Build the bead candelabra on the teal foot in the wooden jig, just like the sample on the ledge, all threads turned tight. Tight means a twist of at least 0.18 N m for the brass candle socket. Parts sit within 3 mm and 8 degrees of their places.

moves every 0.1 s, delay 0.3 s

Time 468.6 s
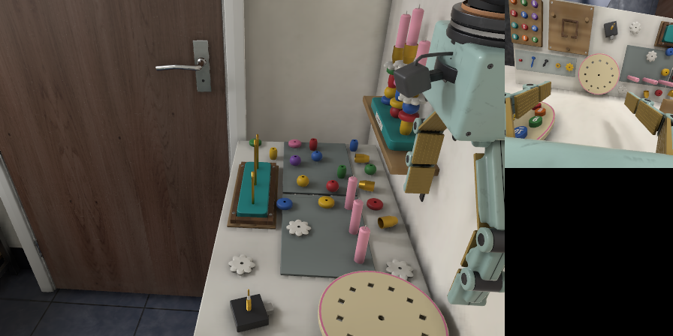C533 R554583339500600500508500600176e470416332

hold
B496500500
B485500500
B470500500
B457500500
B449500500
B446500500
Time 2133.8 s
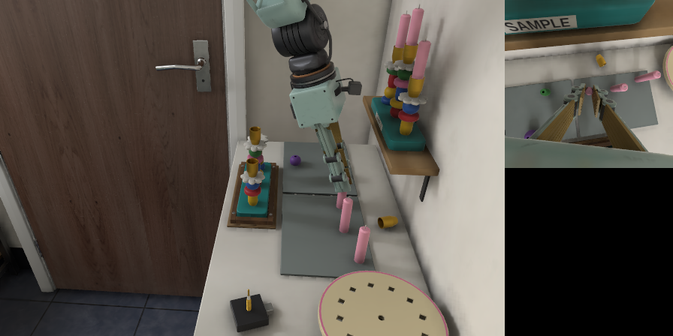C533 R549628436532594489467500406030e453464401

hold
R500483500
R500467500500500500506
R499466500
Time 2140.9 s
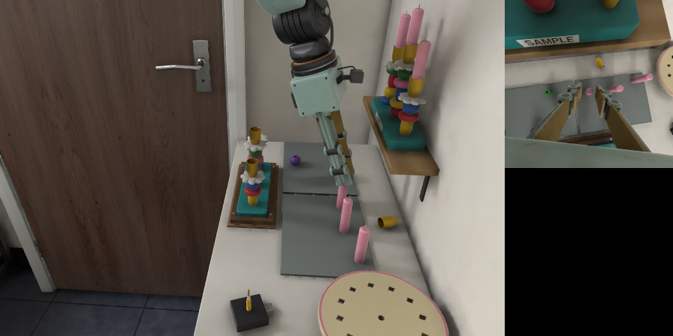C533 R550626436532594488467500406036e452462401

hold
R500499500500500500478
hold
hold
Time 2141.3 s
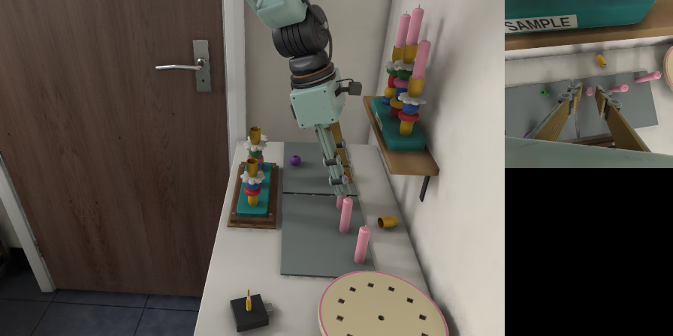C533 R550628436532594489467500406036e453464401

hold
hold
hold
hold
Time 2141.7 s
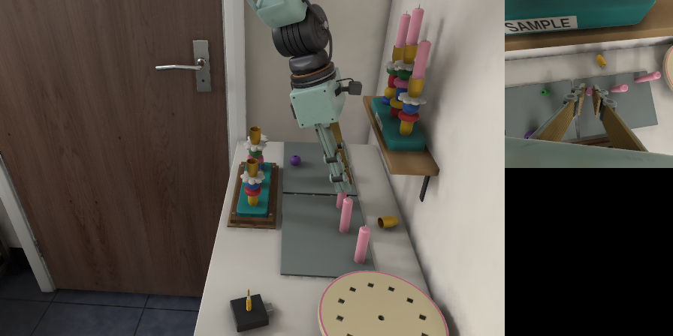C533 R550628436532594489467500406019e453464401

R500500500500500500493
R500500500500500500504
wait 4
R500491500
R500484500
R499490500
R500504500
R501512500
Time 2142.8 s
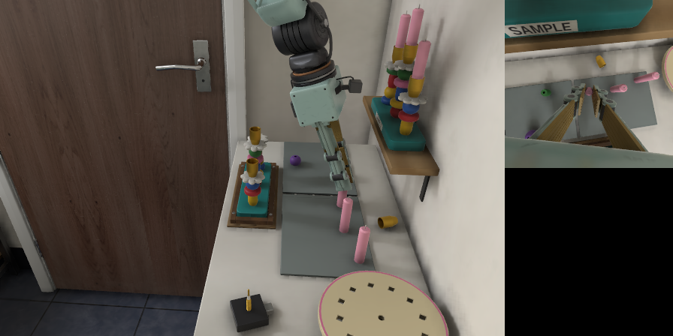C533 R550624436533594489467500406018e452462401

R500510500
R500506500
hold
hold
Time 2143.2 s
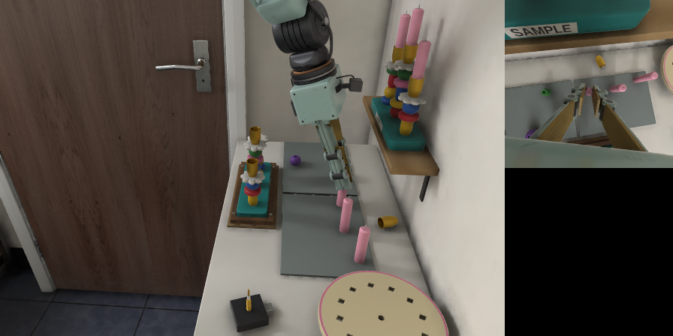C533 R550627436532594488467500406018e453464401

hold
R500501500500500500511
hold
R500500500
hold
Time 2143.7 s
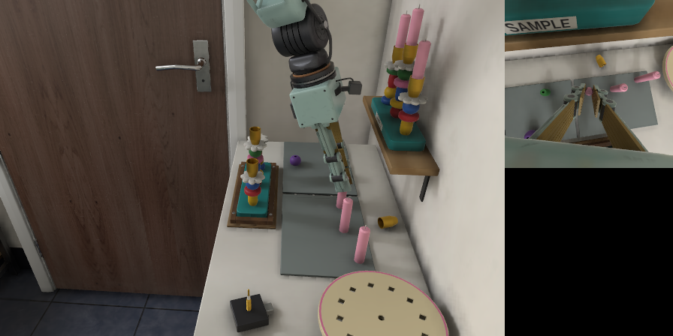C533 R550628436532594489467500406018e453464401

hold
hold
hold
hold
